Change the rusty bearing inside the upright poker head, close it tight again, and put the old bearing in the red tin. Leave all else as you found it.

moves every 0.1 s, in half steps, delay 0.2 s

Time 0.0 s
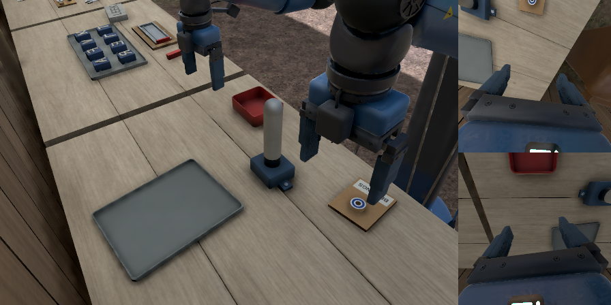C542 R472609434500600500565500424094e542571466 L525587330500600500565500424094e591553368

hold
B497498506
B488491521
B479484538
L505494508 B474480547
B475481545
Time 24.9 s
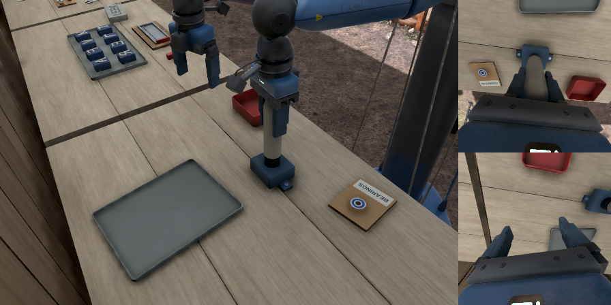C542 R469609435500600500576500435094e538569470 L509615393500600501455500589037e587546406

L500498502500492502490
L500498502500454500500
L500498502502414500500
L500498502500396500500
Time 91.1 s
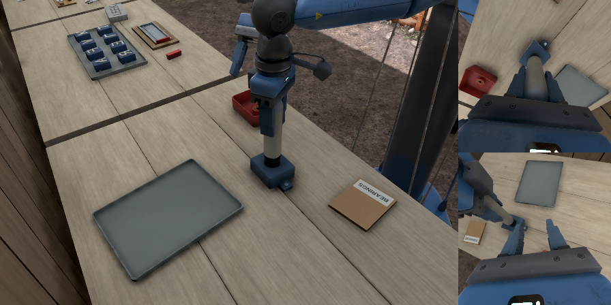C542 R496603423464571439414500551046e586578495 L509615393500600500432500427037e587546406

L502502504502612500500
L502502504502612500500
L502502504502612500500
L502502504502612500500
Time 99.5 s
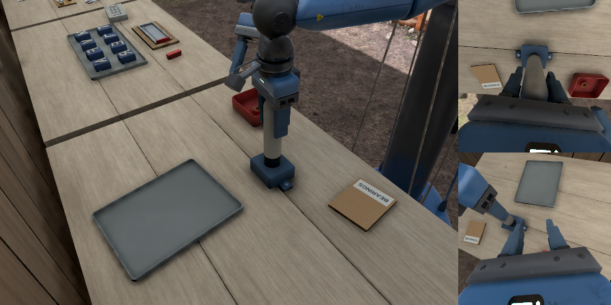C542 R496603423464571439414500551046e586578495 L509615393500600501460499592047e587546406

L500500502500408500500
L500500500500394498500
L502500500500392498500
L500498500500390500500
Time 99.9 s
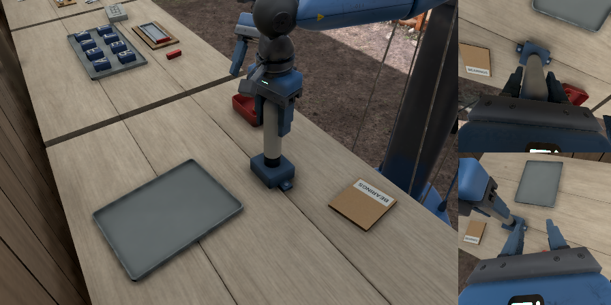C542 R496603423464571439414500551046e586578495 L509615394500600501418500558047e587546406

L500500500500390500500
L500498500500392498500
L502498500500392498500
L500500500500390500500
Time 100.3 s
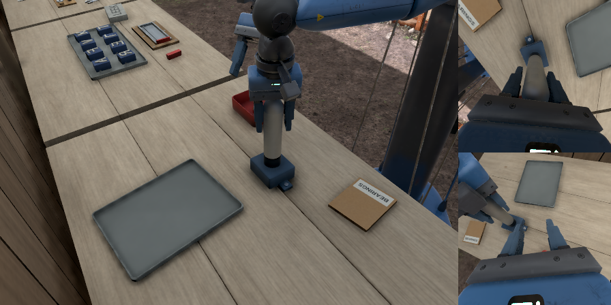C542 R496603423464571439414500551046e586578495 L509615393500600501402500479047e587546406

L500502500500392500500
L500500500500392498500
L502498500500390498500
L500498500500392500500
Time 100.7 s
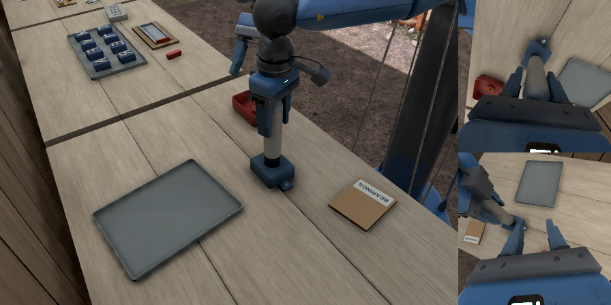C542 R496603423464571439414500551046e586578495 L509615393500600501441501419047e587546406

L500500502500392500500
L500500500500392500500
L500500500500392498500
L500498500500390498500
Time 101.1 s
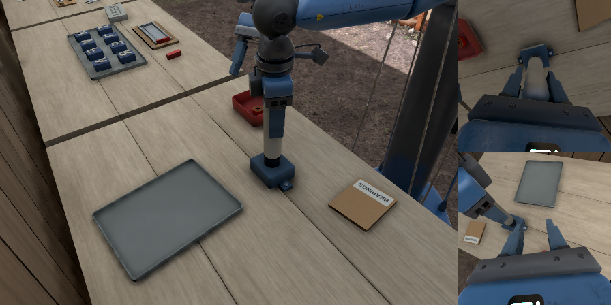C542 R496603423464571439414500551046e586578495 L509615394500600501519501402047e587546406

L500498500500390500500
L502500500500392500500
L502500500500392500500
L500500500500392500500
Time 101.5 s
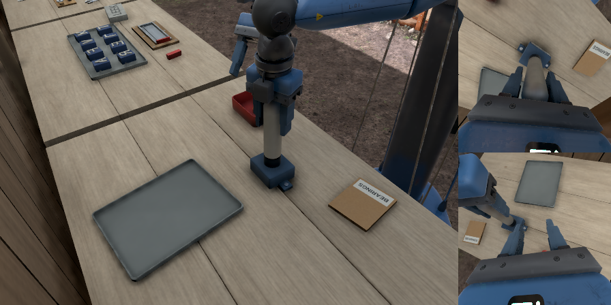C542 R496603423464571439414500551046e586578495 L509615393500600501590500457047e587546406

L500500500500392500500
L500498500500390500500
L500498500500390498500
L500500500500392498500
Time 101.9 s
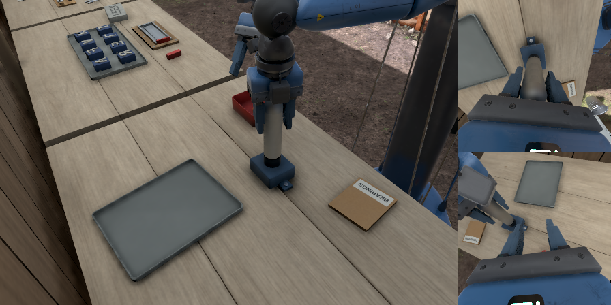C542 R496603423464571439414500551046e586578495 L509615393500600501596500527047e587546406

L500500500500398500460
L502500502500430500500
L500498502500468500500
L500500500500490500500
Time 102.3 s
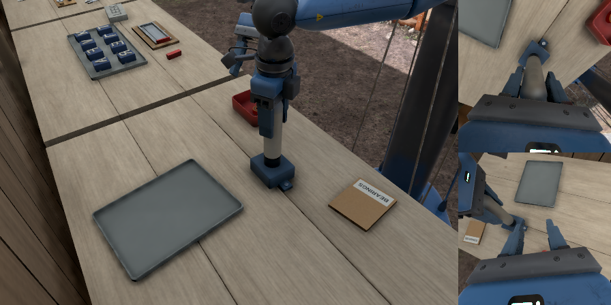C542 R496603423464571439414500551046e586578495 L509615393500600501547499589047e587546406

L503500506502498500462
hold
L502500504502508500500
L502500504502548500500
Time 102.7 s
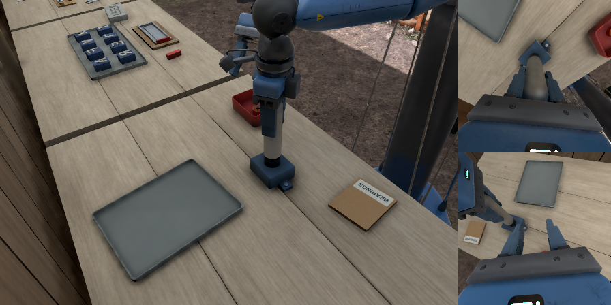C542 R496603423464571439414500551046e586578494 L509615393500600500542500591037e587546406

L502500504502590500500
L502500504502608500500
L503500506502612500500
L503500506502612500500
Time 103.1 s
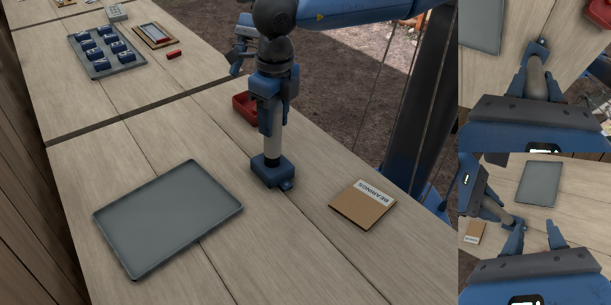C542 R496603423464571439414500551046e586578495 L509615393500600500583500556037e587546406

L503500506502614500500
L503500506502614500500
L503500506502612500500
L503500506502612500500
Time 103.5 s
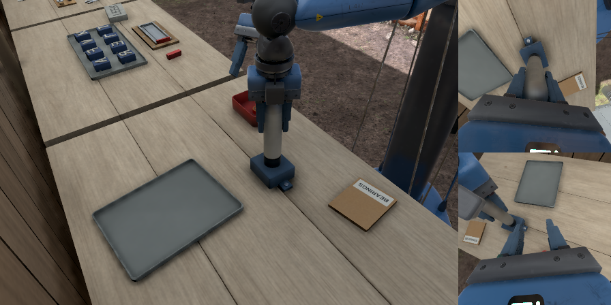C542 R496603423464571439414500551046e586578495 L509615393500600500597500476037e587546406

L503500506502612500500
L505500506502612500500
L505500506502614502500
L505500506502614502500
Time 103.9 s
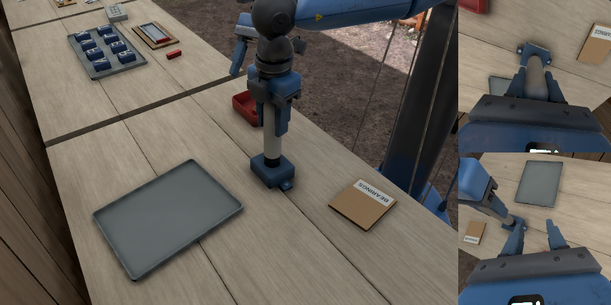C542 R496603423464571439414500551046e586578495 L509615393500600500556500417037e587546406

L505500506502612500500
L505500506502612500500
L504500504502612502500
L504500504502612500500
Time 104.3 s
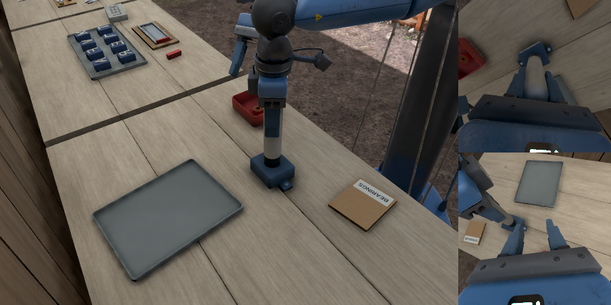C542 R496603423464571439414500551046e586578495 L509615393500600500466500406037e587546406

L504500504502614500500
L504500504502614500500
L504500504502612500500
L502500504502612500500
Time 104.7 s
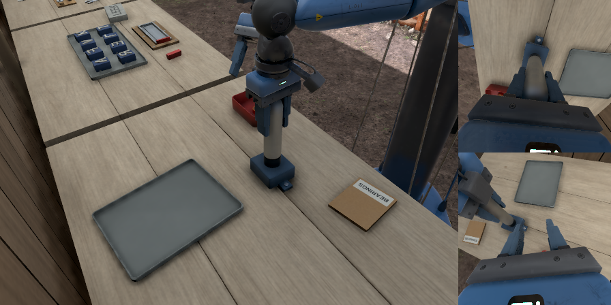C542 R496603423464571439414500551046e586578495 L509615393500600500407500462037e587546406

L502500504502612500500
L502500504502612500500
L502500504502614500500
L502500504502614500500
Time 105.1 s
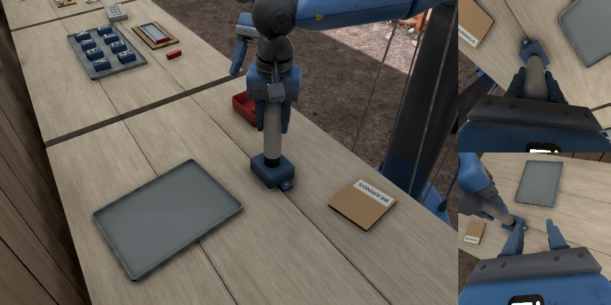C542 R496603423464571439414500551046e586578495 L509616393500600500406500533037e587546406

L502500504502606500510
L502500504502566500500
L502500504502524500500
hold
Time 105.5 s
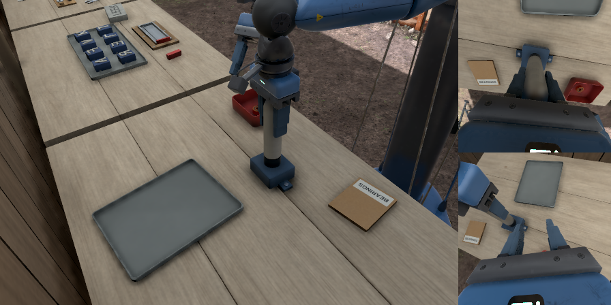C542 R496603423464571439414500551046e586578495 L509616393500600500456500590037e587546406

hold
hold
hold
hold
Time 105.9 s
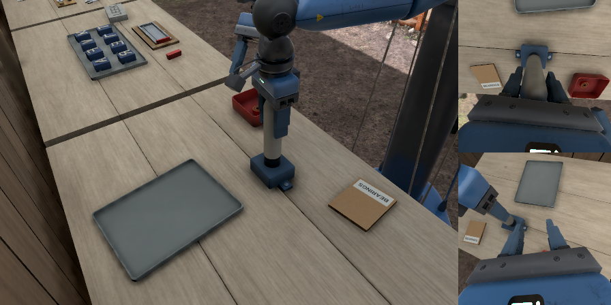C542 R496603423464571439414500551046e586578495 L509616394500600501460499592047e587546406

hold
L500500500500454500500
L500498500500408500500
L502498500500394498500
L502500500500392498500
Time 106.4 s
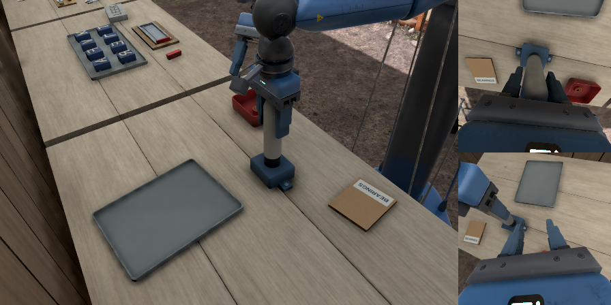C542 R496603423464571439414500551046e586578495 L509616393500600501439499579047e587546406

L500500500500392500500
L500500502500392500500
L500500500500390498500
L500500500500390498500
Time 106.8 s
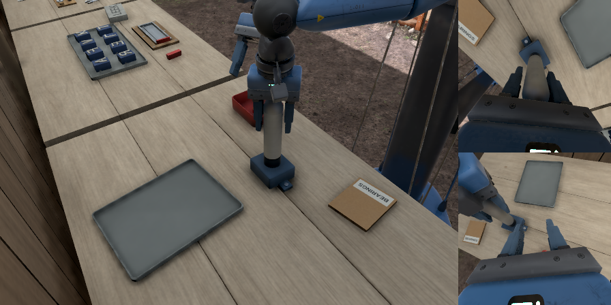C542 R496603423464571439414500551046e586578495 L509616393500600501400500500047e588547406

L500498500500392500500
L500498500500392500500
L500500500500392498500
L500500500500390498500
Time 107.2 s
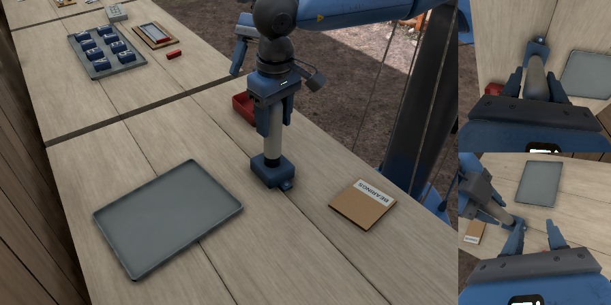C542 R496603423464571439414500551046e586578495 L509616393500600501433501426047e588546406

L500500502500392500500
L500498502500392500500
L502498500500390498500
L502500500500390498500
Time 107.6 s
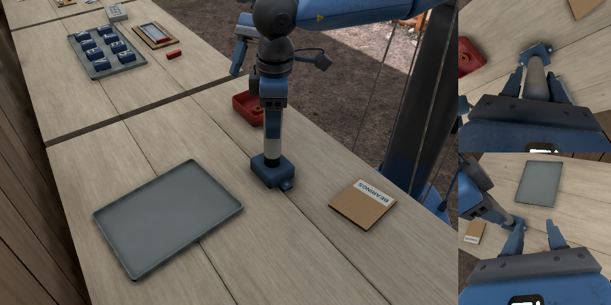C542 R496603423464571439414500551046e586578495 L509616394500600501509501400047e587546406

L500500500500392500500
L500500500500392500500
L500500500500392500500
L500500500500392500500
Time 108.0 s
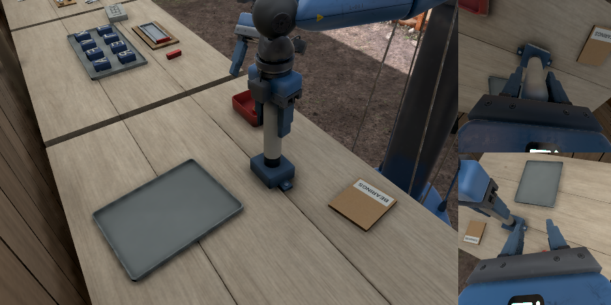C542 R496603423464571439414500551046e586578495 L509616394500600501573501431047e587546406

L500498500500392500500
L500498500500390498500
L500500500500390498500
L500500500500392500500
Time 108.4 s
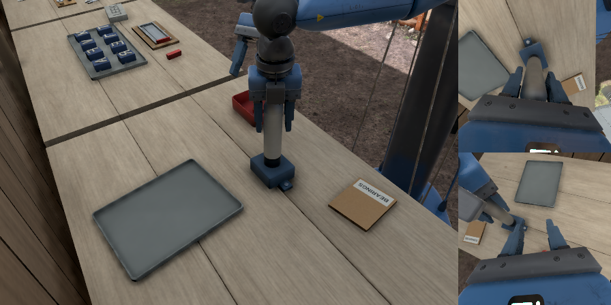C542 R496603423464571439414500551046e586578495 L509616393500600501598500518047e587546406

L502500500500392500500
L502498500500398500460
L500498500500430500500
L500500500500468500500
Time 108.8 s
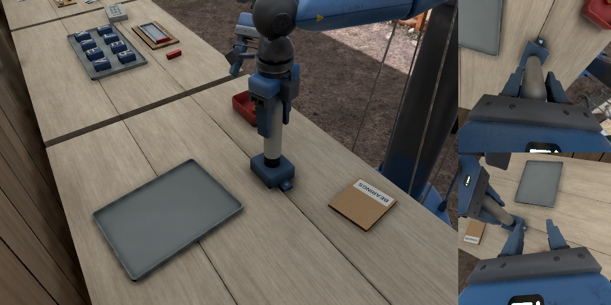C542 R496603423464571439414500551046e586578495 L509616393500600501555499583047e587546406

L500500500500490500500
L503500506500498500462
hold
L502500504502508498500
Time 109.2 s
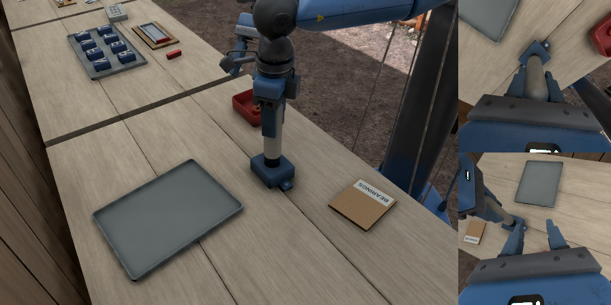C542 R496603423464571439414500551046e586578494 L509616393500600501542500591037e588546406

L502500504502548500500
L502500504500590500500
L502500504500608500500
L503500506500612500500
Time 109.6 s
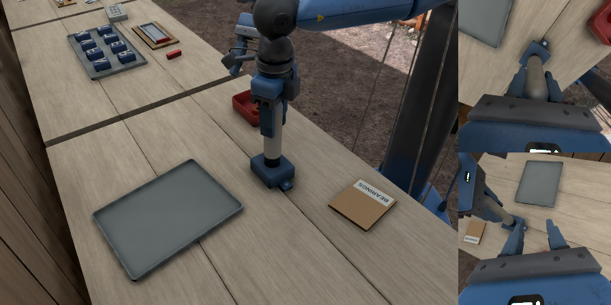C542 R496603423464571439414500551046e586578495 L509616393500600501570500571037e587546406

L503500506500612500500
L503500506500612500500
L503500506500612500500
L503500506500612500500
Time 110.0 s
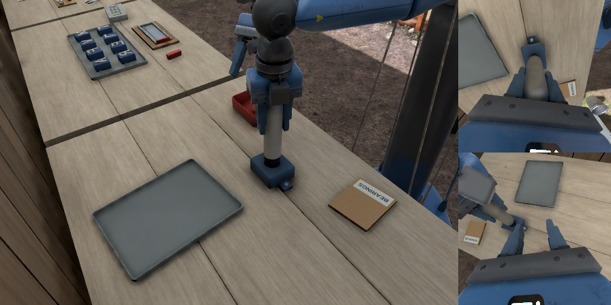C542 R496603423464571439414500551046e586578495 L509616393500600501600500507037e587546406

L503500506500612500500
L503500506500612502500
L505500506502614502500
L505500506502614502500
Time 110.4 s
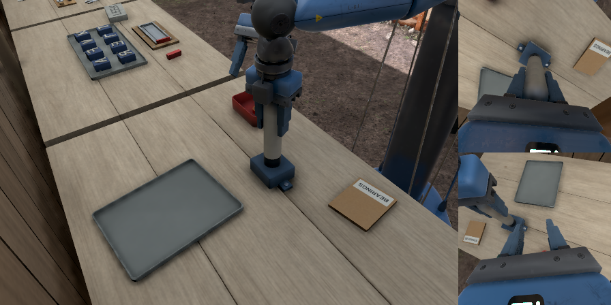C542 R496603423464571439414500551046e586578495 L509616393500600500565500424037e587546406

L505500506502612502500
L505500506502612502500
L505500506502612502500
L505500506502612502500
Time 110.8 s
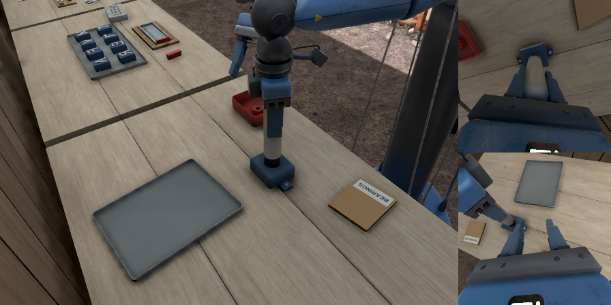C542 R495603423464571439414500551046e586578495 L509616393500600500497500400037e587546406

L504500504502612502500
L504500504502612500500
L504500504502612500500
L504500504502612500500
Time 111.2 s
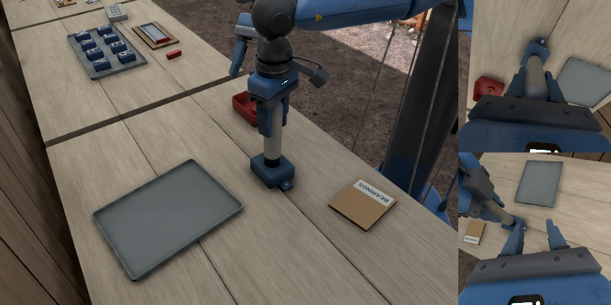C542 R496603423464571439414500551046e586578495 L509616393500600500417500444037e587546406

L504500504502614500500
L504500504502612500500
L502500504502612500500
L502500504502612500500
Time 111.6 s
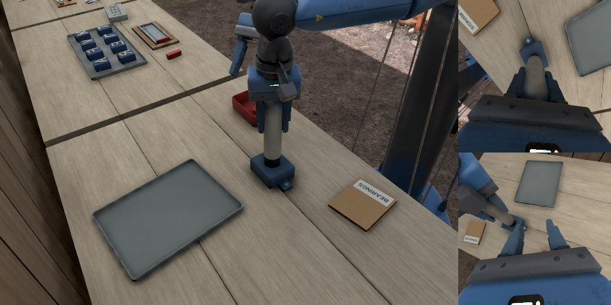C542 R496603423464571439414500551046e586578495 L509616393500600500403500524037e587546407

L502500504502612500500
L502500504502604500510
L502500504502566500500
L502500504502526500500
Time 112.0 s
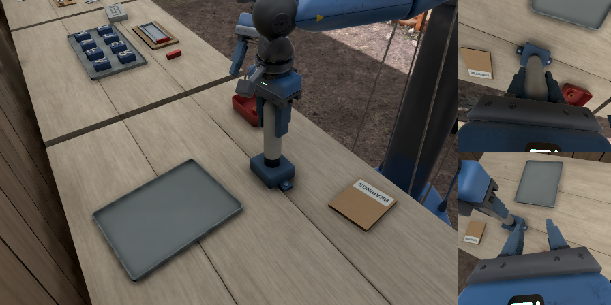C542 R496603423464571439414500551046e586578495 L509616393500600500443500582037e587546406

hold
hold
hold
hold
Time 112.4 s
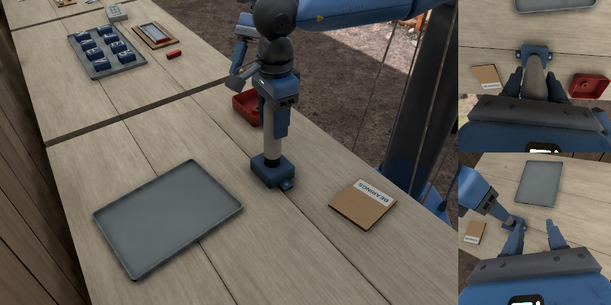C542 R496603423464571439414500551046e586578495 L509616394500600501460499592047e587546407

hold
hold
L500500500500454500500
L500498500500408500500
L500498500500394498500
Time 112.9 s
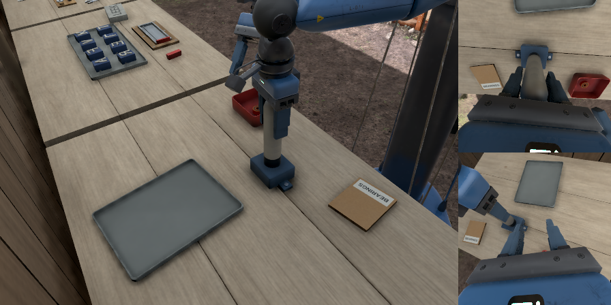C542 R496603423464571439414500551046e586578495 L509616394500600501460499592047e587546406

L500500500500394498500
L500500500500394500500
L502500500500392500500
L502500500500392498500
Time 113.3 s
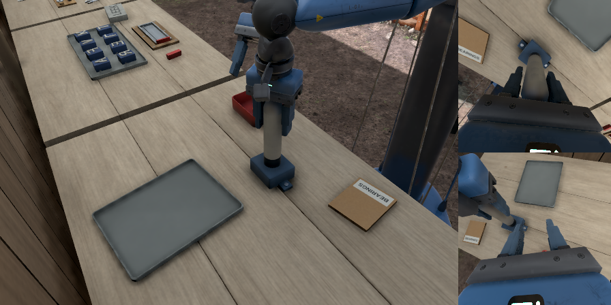C542 R496603423464571439414500551046e586578495 L509616393500600501405500531047e587546406

L500500500500392498500
L500498502500392500500
L500498502500392500500
L500500500500392498500
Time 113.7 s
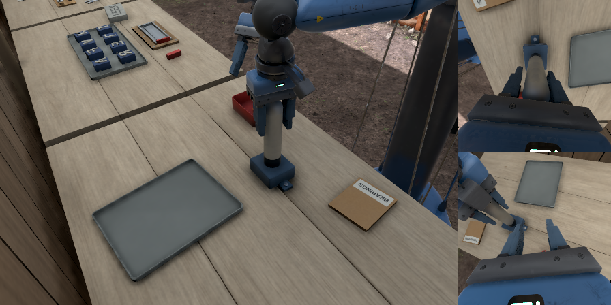C542 R496603423464571439414500551046e586578495 L509616393500600501413501451047e587546406

L500500500500394498500
L500498500500394500500
L500500500500392500500
L500500500500392500500
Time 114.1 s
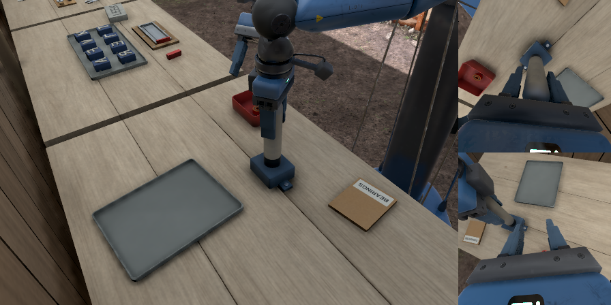C542 R496603423464571439414500551046e586578495 L509616394500600501475501403047e587546406

L500498500500394498500
L502498500500394498500
L500500500500392500500
L500502500500392500500
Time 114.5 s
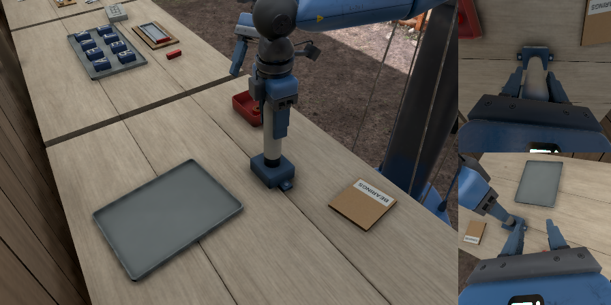C542 R496603423464571439414500551046e586578495 L509616394500600501545501411047e587546406

L500498500500392500500
L500498500500392500500
L502500500500400500460
L502500500500432500500
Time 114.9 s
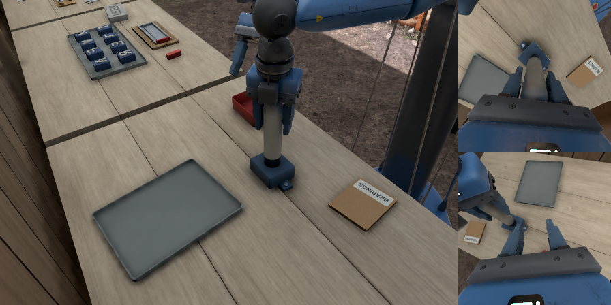C542 R496603423464571439414500551046e586578495 L509616393500600501598500482047e587546406

L500500500500468500500
hold
L500498500500498500500
L504498502500500500462
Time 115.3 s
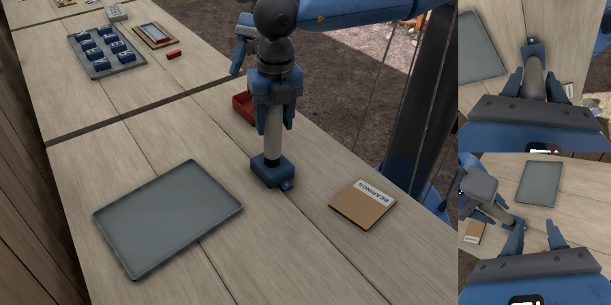C542 R496603423464571439414500551046e586578495 L509616393500600501597500525040e587546406

hold
L504498502500508500500
L504498502500546500500
L504500502500588500500
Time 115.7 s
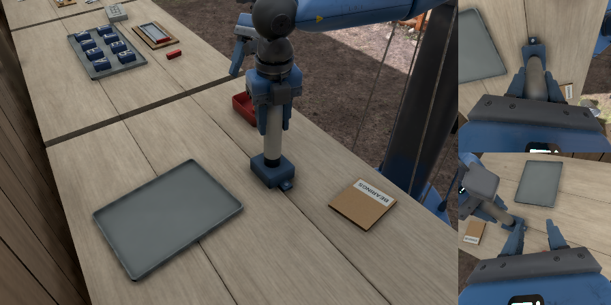C542 R495603423464571439414500551046e586578495 L509616393500600501597500525037e587546406

L502500502500608500500
L502500502500612500500
L502500502500612502500
L502500502500612502500
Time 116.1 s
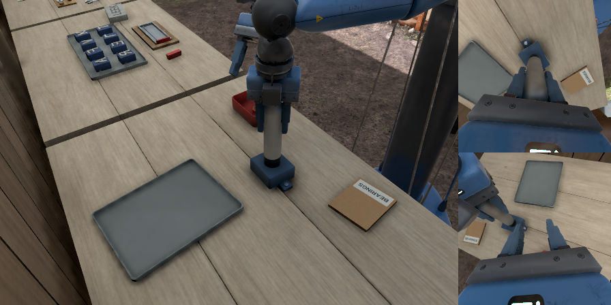C542 R496603423464571439414500551046e586578495 L509616393500600501592500461037e587546406

L502500502500610502500
L500500502500610502500
L500500504502610502500
L500500504502612502500
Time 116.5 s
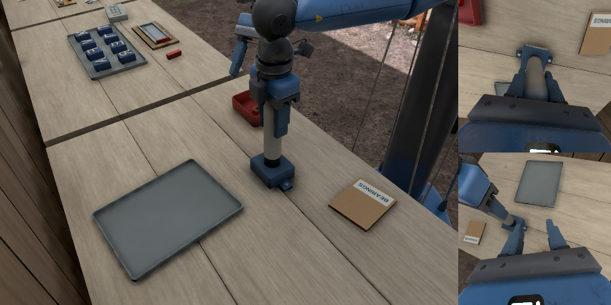C542 R496603423464571439414500551046e586578495 L509616393501600500534500406037e587546406

L500500504502612502500
L500500504502610502500
L501500506502610502500
L501500506502612502500
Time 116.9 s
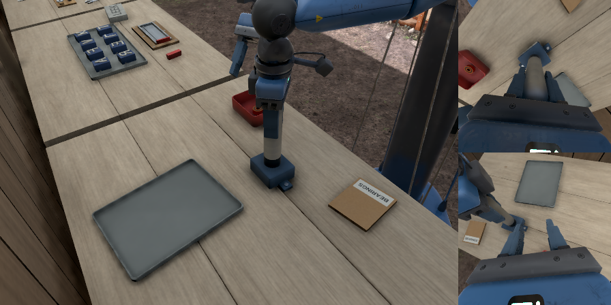C542 R496603423464571439414500551046e586578495 L509616393501600500462500408037e587546406

L501500506504612502500
L501500506504610500500
L503500506502610500500
L503500508502610500500
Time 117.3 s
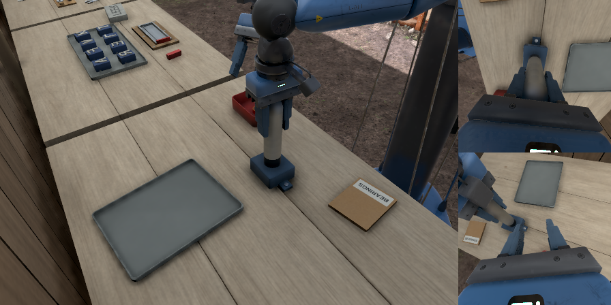C542 R496603423464571439414500551046e586578494 L509616393500600500406500466037e587546406

L503500508502612500500
L503500508502606500500
L505498506502568500500
hold
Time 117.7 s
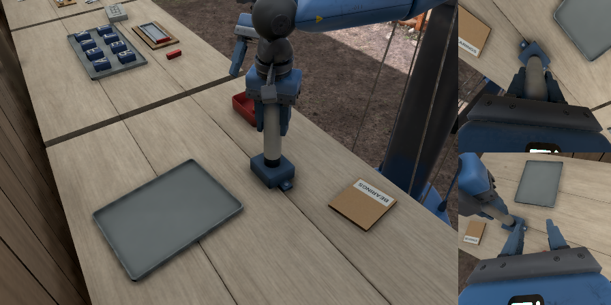C542 R496603423464571439414500551046e586578495 L509616393500600500416500554038e587546406

hold
hold
L500498502500504500525
hold
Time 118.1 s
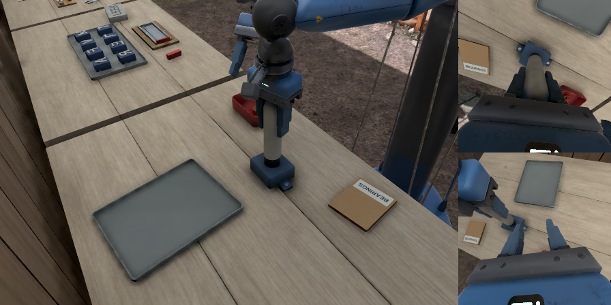C542 R496603423464571439414500551046e586578495 L509616393500600501428500569037e587546406

hold
hold
hold
hold
